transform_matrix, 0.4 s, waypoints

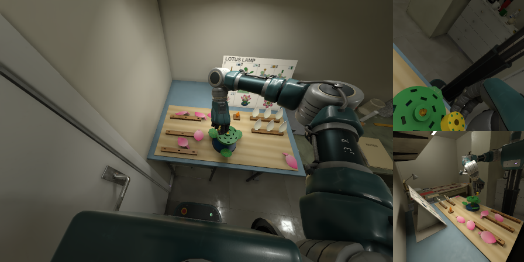R 472 -67 172, 0 3 -100, -97 -24 -1, 24, tips 16 26 124, 24 66 125, 6 64 125, -11 43 56, -22 41 51. Base. Head 7 58. Camera 123 6 684, 53 6 -85, 11 -99 0
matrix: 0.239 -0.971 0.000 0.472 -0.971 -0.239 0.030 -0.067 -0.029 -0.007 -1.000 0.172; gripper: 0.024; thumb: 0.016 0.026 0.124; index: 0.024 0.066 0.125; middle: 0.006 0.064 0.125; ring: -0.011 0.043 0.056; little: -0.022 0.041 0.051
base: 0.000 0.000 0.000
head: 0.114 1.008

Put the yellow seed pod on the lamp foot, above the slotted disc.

matrix: 0.547 -0.837 0.002 0.480 -0.837 -0.546 0.013 -0.109 -0.010 -0.008 -1.000 0.167; gripper: 0.010; thumb: 0.016 0.043 0.119; index: 0.023 0.058 0.123; middle: 0.006 0.056 0.121; ring: -0.011 0.044 0.055
